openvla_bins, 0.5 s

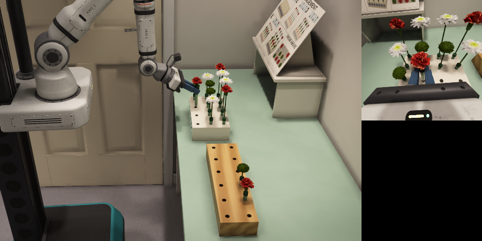R 61 -122 1718, 84 40 38, 12 53 -84, 13. Base. Camera 1750, 2 -85 -53

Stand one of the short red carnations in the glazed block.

127 153 144 127 128 128 0 128 128 128
